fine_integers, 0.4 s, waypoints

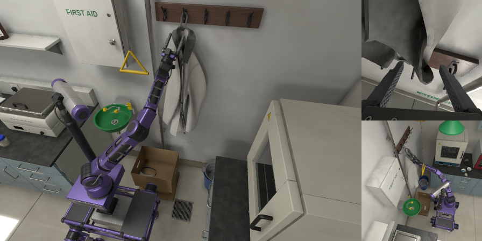R 347 691 1576, 19 78 59, -97 24 0, 72. Camera 597 -403 2047, -14 68 -72, 98 20 0
34697,69094,157606,-6248,7899,12221,7241

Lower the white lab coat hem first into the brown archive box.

34737,69318,157612,-6211,7974,12236,2387
